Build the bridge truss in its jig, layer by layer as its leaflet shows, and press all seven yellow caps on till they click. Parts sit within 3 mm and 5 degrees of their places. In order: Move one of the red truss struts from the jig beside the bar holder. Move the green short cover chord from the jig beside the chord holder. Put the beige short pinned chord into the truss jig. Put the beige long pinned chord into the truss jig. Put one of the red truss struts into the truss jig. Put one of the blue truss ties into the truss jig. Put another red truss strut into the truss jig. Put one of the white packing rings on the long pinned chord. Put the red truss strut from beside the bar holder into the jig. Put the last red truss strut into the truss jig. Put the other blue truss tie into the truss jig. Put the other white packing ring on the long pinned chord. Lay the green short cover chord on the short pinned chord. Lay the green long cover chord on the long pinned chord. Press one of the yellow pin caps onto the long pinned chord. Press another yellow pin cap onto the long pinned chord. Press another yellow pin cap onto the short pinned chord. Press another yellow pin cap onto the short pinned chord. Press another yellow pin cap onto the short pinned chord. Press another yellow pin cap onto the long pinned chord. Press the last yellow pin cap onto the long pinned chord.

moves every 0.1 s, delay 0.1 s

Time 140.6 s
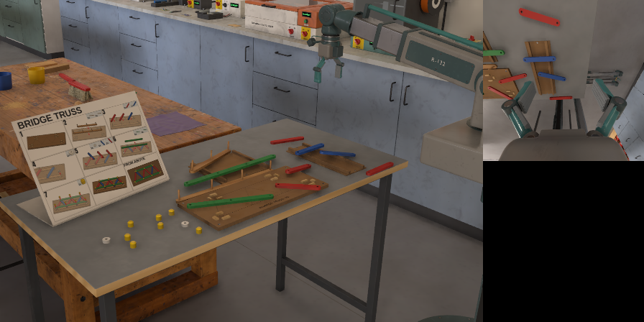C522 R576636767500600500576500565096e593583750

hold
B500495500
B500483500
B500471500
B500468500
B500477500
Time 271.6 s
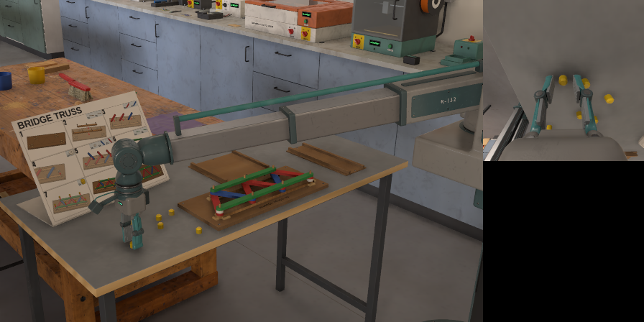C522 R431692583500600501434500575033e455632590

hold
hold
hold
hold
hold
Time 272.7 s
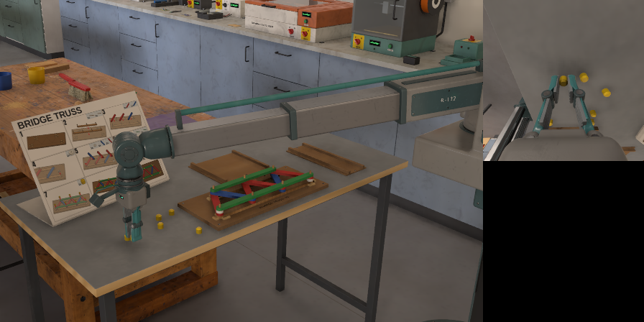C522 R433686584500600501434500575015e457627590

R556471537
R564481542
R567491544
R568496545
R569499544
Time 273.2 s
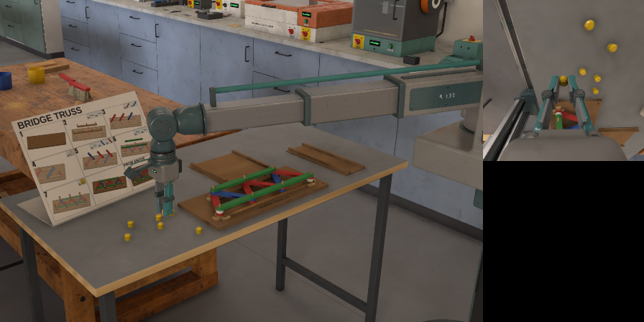C522 R454675598500600500434500575015e478617604

R567500544
R561500540
R552501534
R538503524
R525505516
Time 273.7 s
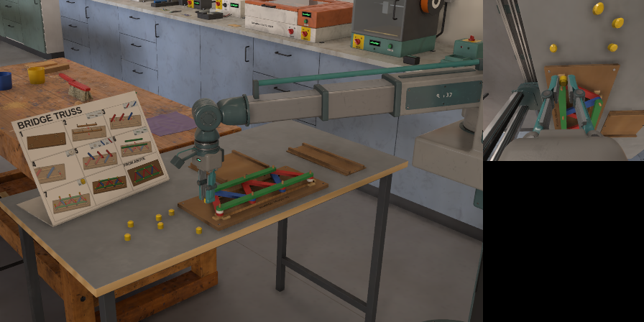C522 R477675613500600500434500575015e504617619

R513506508
R506506504
hold
R501503501
R500502500
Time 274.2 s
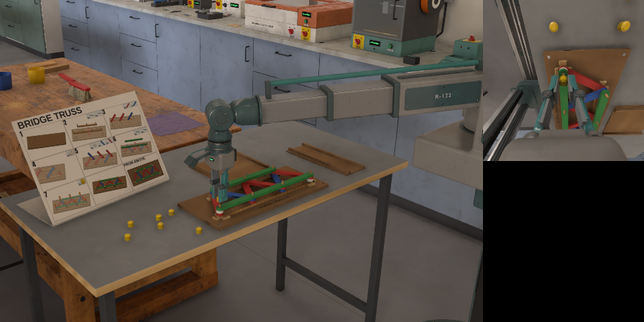C522 R486677619500600500434500575015e510618623

hold
hold
hold
R500501500
R500503499
R500504499
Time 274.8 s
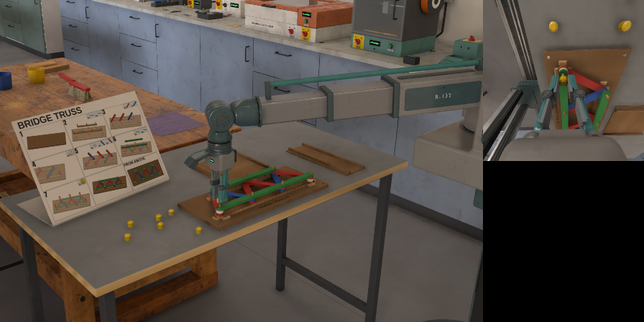C522 R486678619500600500434500575015e510619623

R500505499
R500506500
R500507500
R500508500
R500509500
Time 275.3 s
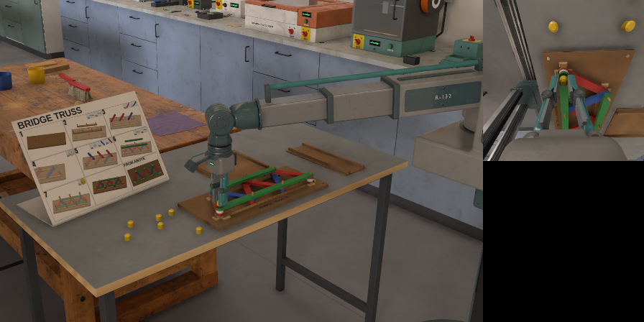C522 R486680618500600500434500575015e510621622

R500508500
R500507500
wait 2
R500501500
R500497500
R500496500
